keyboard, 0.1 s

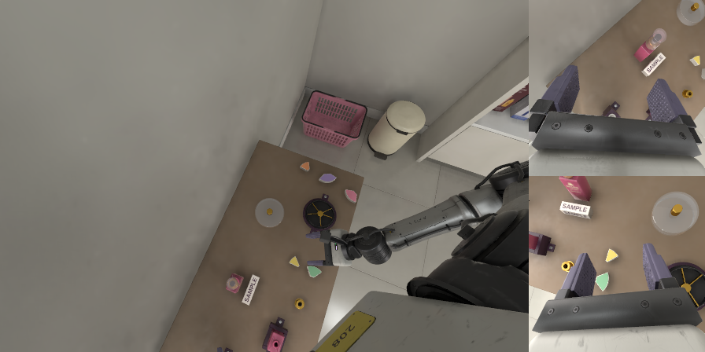R 144 778 70, -76 65 0, 0 -1 100, 65. L -153 717 -196, -19 67 72, 97 0 26, 94. Base. Head -39 69. Camera 934, 0 93 36, 100 0 0

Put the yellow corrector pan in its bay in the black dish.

R> a7 f11 s6 q6 x6
